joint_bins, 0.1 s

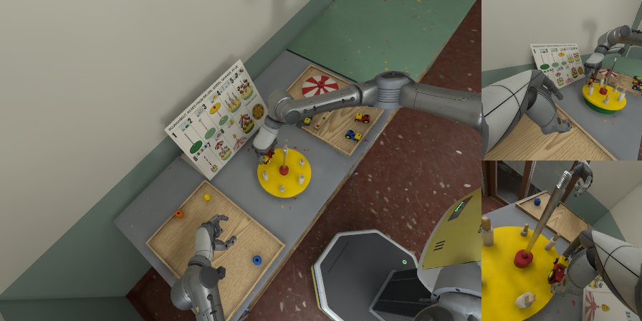R joints 56 27 -54 82 82 -63 -36, 658 8 103, -1 1 -100, 2 100 1, 37, tips 12 12 134, 16 81 135, 7 49 67, -12 47 60. L joints 18 70 -26 106 115 -41 -7, 568 313 173, -15 -64 -75, -89 41 -18, 31, tips 13 -18 134, 17 -84 135, 7 -47 80, -11 -44 71. Torso joints 821. Base. Camera 340 355 1013, 38 -26 -89, -75 -65 -13

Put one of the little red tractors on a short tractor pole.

128 127 128 126 128 129 127 53 128 128 128 128 128 128 128 128 128 128 128 128 128 128 128 128 128 128 128 78 128 128 128 128 128 128 128 128 128 128 128 128 128 128 128 128
